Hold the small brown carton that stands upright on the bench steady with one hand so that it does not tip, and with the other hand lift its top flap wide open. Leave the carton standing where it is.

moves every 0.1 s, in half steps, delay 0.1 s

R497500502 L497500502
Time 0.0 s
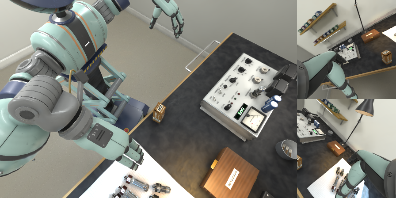C561 R483601271499600499590500457096t515488623i521606624m504606625r487607622e395599260 L517599387500600501410500543096t515512623i521394624m504394625r487393622e508575476

Lt507496501i500497499m500499500
Lt537473501i501491496m500491499r500496499
Lt558443487i503475486m500478495r498487495
Lt551418467i505470479m500461483r496472485
Lt511412453i505470475m500464479r496469480
Lt486437463i503484485
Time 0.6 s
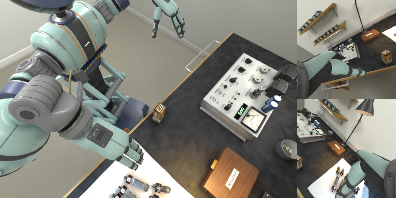C561 R483602271499600499590500457096t515488623i521606624m504606625r487607622e394599260 L517599387500600501410500543074t574461612i524373613m504370620r486379616e508575476

Li501495495m501491491r499491492
Lt488490495i501498498m501499499
Lt492502506i501507507m500530520r500513510
Lt491511513i502518514m500585516r503561520
Lt484517516i502525518m501607475r506598492
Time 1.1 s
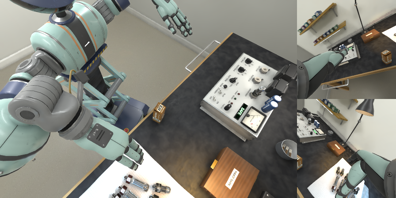C561 R483602271499600499590500457096t515488623i521606624m504606625r487607622e394599260 L517599387500600501410500543027t558399578i527361602m505354609r483360603e508575476

Lt479518512i502517511m501578444r506587450
Lt483512506i501511506r504544439
Lt491504500i500507503
Lt496503500m500500493
R498498501 Lt499503501i500504501m500499494
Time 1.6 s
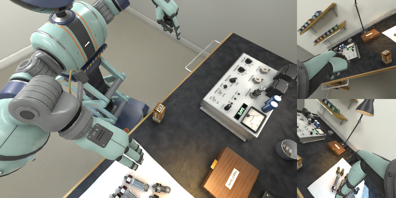C561 R483601271499600499590500457096t515488623i521606624m504606625r487607622e394599260 L517599387500600501410500543000t534419594i529387620m505461569r490463561e508575476

R501504506503500498500t500503501i500497501m500496500r500496500 L495506496497504499500t500503501m500499496
R508516514510498494500t500507501i500493501m500493500r500493500 L493518488492508498500t500502501
R517532525521498488500t500510501i500490501m500490500r500490500 L490536476486516497500
R525546534527496483500t500504500i500495500m500495500r500495500 L488552465480522494500
R530554538531496479500t500504500i500497500m500495500r500496500 L486562462475526494500
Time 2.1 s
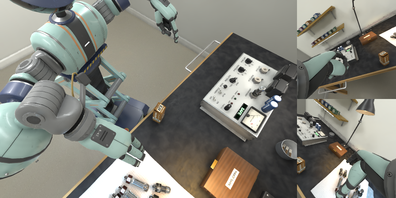C561 R485605274503600507591500458089t515495624i521598626m504600625r488600622e393601259 L516603384502600495412504548000t533422595i529391621m505460564r490463559e509578477

R530556538533496478500t500506501i500497500m500498500 L485564460475528494500
R530556538534496479500t500516501i500492501m500496500 L483564461476528496500
R528558539534496479500t500504500i500499500m500499500 L483566461476526496500e518562510
R529560536534496479500t500496499i500502500 L485564460474526495500
R528562539532496480500m500501500 L485564460474526495500
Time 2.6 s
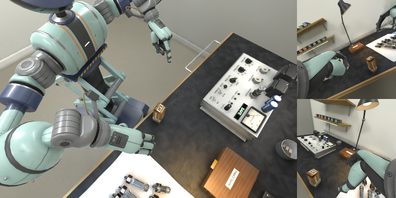C561 R494620285521591535592495461070t515507625i521591626m504594625r488596622e387611258 L513621372503596474427520565000t533422595i529391621m505460564r490463559e514592481

R527562537532496480500 L485566460475528494500
R527564537534496479500 L487566459475528494500
R526566536533496478500 L487566459475526494500
R525568534533496478500e517536501 L486566457475526494500
R521562531531496481500 L486560462478524495500
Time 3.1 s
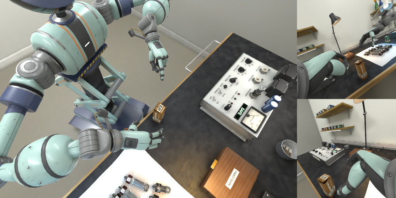C561 R503637296533572561592489462081t515499624i521595626m504595625r488596622e382621258 L509637360498588453446539575000t533422595i529391621m505460564r490463559e517610482

R517552525527498483500 L488552470481522495500e503562486
R511542522521498485500 L490540476484518496500e503542489
R506532513514498489500 L494530483487512498500e502534487
R502520508509500495500 L494518490493506500500
L495506496497502499500
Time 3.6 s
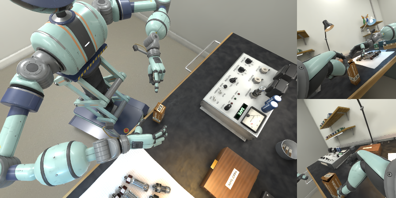C561 R507650302540552576591485462081t515499624i521595626m504595625r488596622e383627258 L507650352491580440461553576000t533422595i529391621m505460564r490463559e517625481

R498498504 L497498499
hold
hold
hold
hold
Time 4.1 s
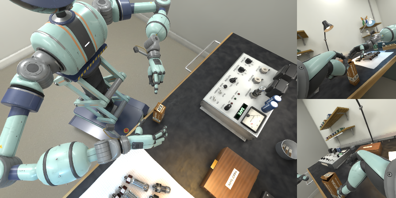C561 R507650302541550576591485461081t515499624i521595626m504595625r488596622e383628258 L507651351491579439462554575000t533422595i529391621m505460564r490463559e517626480

R496496505 L494498501
hold
hold
hold
R501502518t500503500i500499500m500498500r500498500 L495502499
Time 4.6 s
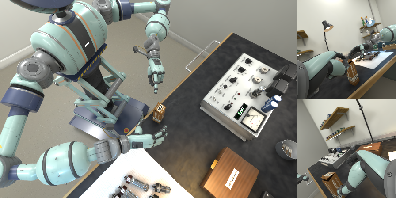C561 R507650302541550576591485461081t515499624i521595626m504595625r488596622e383628258 L507650351491579439462554575000t533422595i529391621m505460564r490463559e517626480

R505506535t500506500i500496500m500495500r500495500 L492506495
R512516551t500506500 L490510492
R518524560t500506500i500497500m500495500r500495500 L488514488
R521526557t500506500i500497500m500495500r500495500 L487516487
R518524550t500505500i500497500m500495500r500495500 L487516487
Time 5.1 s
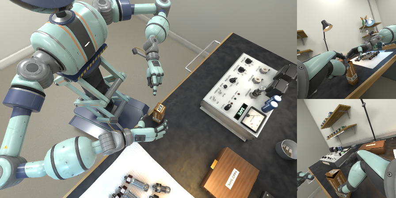C561 R510654311541550576591485462070t515505624i521591626m504590625r488591622e388630259 L505652350491579439462554575000t533422595i529391621m505460564r490463559e518628478

R515522540t500505500i500496500m500495500r500495500 L487516487
R512518535t500505500i500497500m500495500r500495500 L489516486
R509512527i500496500m500495500r500495500 L491516485
R505508520t500504500i500496500m500495500r500495500 L495514484
R502504511t500504500i500496500m500495500r500495500 L496512486
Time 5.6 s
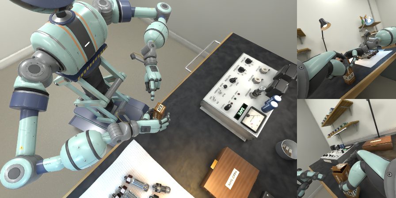C561 R514659321540550576591485462056t515513624i521586626m504582625r488583622e396639261 L503657346491579439462554575000t533422595i529391621m505460564r490463559e519634474

Ri500496500m500495500r500495500 L496510486
Rt500503500i500496500m500495500r500495500 L498506489
Rt500503500i500496500m500495500r500495500 L499502494
Rt500504500i500495500m500495500r500495500 L499500498
Ri500495500m500495500r500495500 L497500499
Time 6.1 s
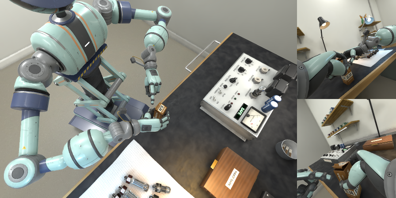C561 R515660321541550576591485462045t515517624i521580626m504574625r488575622e396640261 L503659342491579439462554575000t533422595i529391621m505460564r490463559e519636470

Rt500499500i500494500m500498500r500495500
Ri500494500m500500499r500495500
Rt500502500i500499500m500499500r500497500
Rt500509499i500499499m500498499
hold
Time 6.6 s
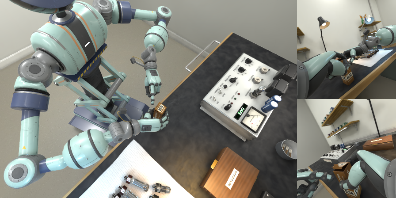C561 R515660321541550576591485462041t515516624i521574626m504572625r488568622e396640261 L503660342491579439462554575000t533422595i529391621m505460564r490463559e519636470

Ri500497499r500499500
R496500505t500506500m500497500
hold
Rt500506499
hold
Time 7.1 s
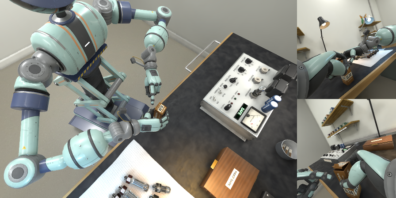C561 R515660322541550576591485462039t515519625i521575625m504571625r488568622e396640261 L503660342491579439462554575000t533422595i529391621m505460564r490463559e519636470

hold
R496502505 L508498498
R496504505 L517498494
R498504504 L517498494
R498504501 L511498495
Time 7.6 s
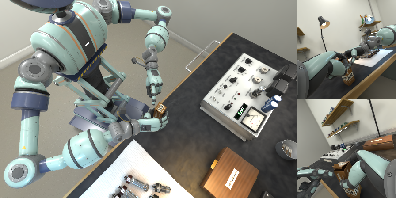C561 R515660322541550576591485462039t515519624i521575625m504571626r488568622e396640261 L505659342491579439462554575000t533422595i529391621m505460564r490463559e519635470

R497504502 L509494495
L507492496
L507490496
L507488496i499499500
L510488494
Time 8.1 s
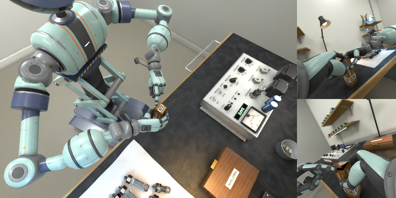C561 R515660322541550576591484462039t516519624i521575625m504571626r488568622e396640261 L508658340491579439462554575000t533422595i530391622m505460564r490463559e520634469

L509488492
L509488492
L512488493
L517490490
L522492486e507478481
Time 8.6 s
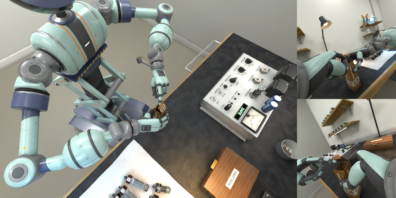C561 R515660322541550576591484462039t516519624i521575625m504571626r488568622e396640261 L512655338491579439462554575000t533422595i529390621m505460564r490463559e521630468

L522492486
L521490488
L519494489
L521498488
L516502488
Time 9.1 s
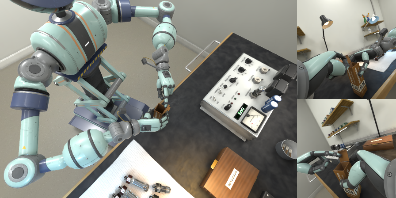C561 R515660322541550576591484462039t516519624i521575625m504571626r488568622e396640261 L518653335491579439462554575000t533422595i528390621m505460564r490463559e522626465

L513504490
L510506494
L507504496
hold
Rt499505500m500497499r500498499
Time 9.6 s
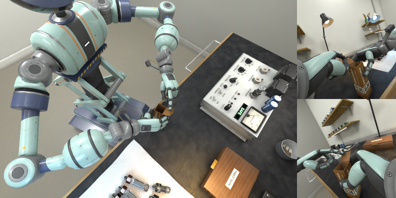C561 R515660322541550576591484462039t516519624i521575625m504571626r488568622e396640261 L522654332491579439462554575000t533422595i528390621m505460564r490463559e523625463

L496500500
hold
hold
hold
Rt499503500i500499500m500499500r500499500 L496494505
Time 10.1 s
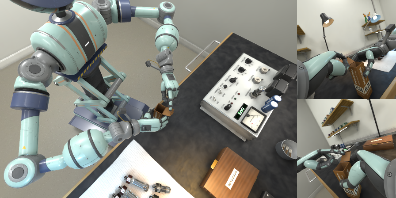C561 R515660322541550576591484462039t516518625i521574625m504571625r488567621e396640261 L522654332491579439462554575000t533422595i528390621m505460564r490463559e523626463

Rt500500499i500501500m500500501r500500501 L494488509
Rt500499500m500501500r500501500 L494480513
Ri500501500 L494474518
Rt499499500i500501500m500501499r500502499 L497468525
Rt499499500i500502500m500502500r500502500 L501466532500502500500
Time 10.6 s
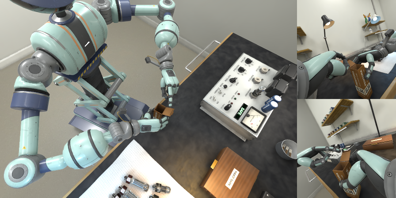C561 R515661322541550576591485462042t516517625i521575625m504572625r488568621e396640261 L521650335491579439462554575000t533422595i528390621m505460564r490463559e522623465

R497498502t499495500i500505500m500505500r500505500 L507464535
R495498499t500493500i500508500m500510500r500512500 L510466536
R489496490t500491500i500511500m500513500r500514500 L512468535e492452521
R483492480t500490500i500512500m500513500r500516500 L512470535e491448520
R475480466t500490500i500512500m500512500r500514500 L515470536
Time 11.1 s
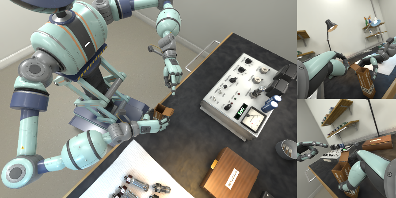C561 R514661320540550576591485462061t516509625i521586625m504584625r488582621e395639261 L525641344491579439462554575000t533422595i528390621m505460564r490463559e520613474

R469466453t500489500i500511500m500511500r500513500 L515472536
R464458445t500489500i500509501m500511500r500511500 L514478534
R465452442t500492500m500508500r500509500e469468495 L511482526
R468454451i500503500e474490499 L507488519
R475464466i499500500 L503492512
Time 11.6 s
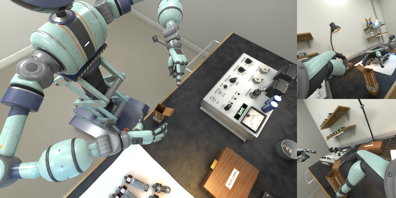C561 R506651305541550576591485461093t515493625i521601626m504600625r488600622e384627258 L529635353491579439462554575000t533422595i528390621m505460564r490463559e516602482

R485478483
L497500502
hold
hold
hold
hold
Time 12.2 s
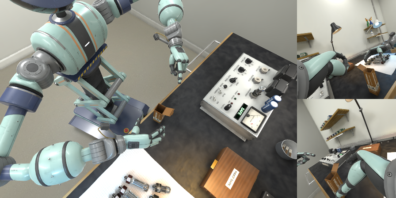C561 R504648302541550576591485461093t515493625i521601626m504601625r488602622e379626259 L530634354491579439462554575000t533422595i528390621m505460564r490463559e515599483

L492500498
L490502499
L492502498
hold
hold
hold
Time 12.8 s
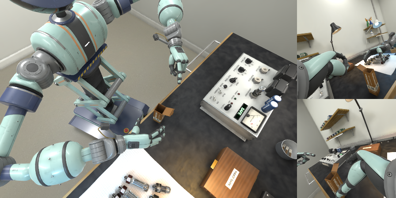C561 R504648302541550576591485461093t515493625i521601626m504601625r488602622e380626259 L530634354491579439462554576000t533422595i528390621m505460564r490463559e515599483

hold
hold
hold
L493500500
hold
